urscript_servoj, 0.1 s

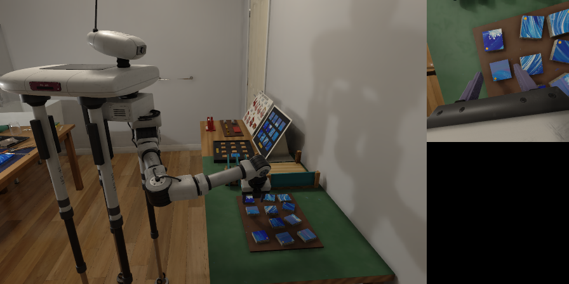R joints 64 78 -84 98 -79 91 -72, 722 -55 74, -11 38 -92, 96 28 0, 65. Torso joints 678. Base. Camera 781 -1004 725, -21 90 -38, 97 22 -2
servoj([1.1181, 1.3672, -1.4643, 1.7094, -1.3733, 1.5811, -1.2627])
rq_move(104)
set_torso([0.678])
set_base([0.000, 0.000, 0.0000])

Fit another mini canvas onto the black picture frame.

servoj([1.1125, 1.3635, -1.4738, 1.7012, -1.3866, 1.5750, -1.2753])
